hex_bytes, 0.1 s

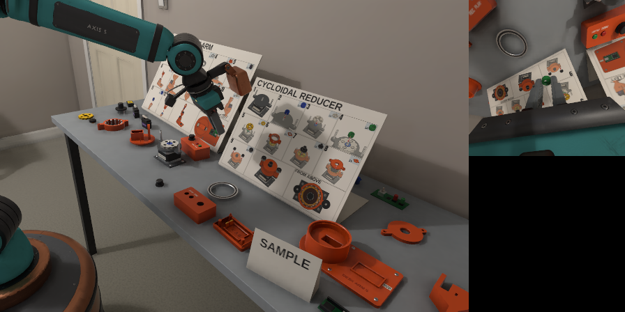R -26 350 856, 38 91 18, -44 0 90, 17. Camera 508, 2 45 89, 100 -5 0

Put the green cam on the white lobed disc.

8A89007E880B82B7FAFFF
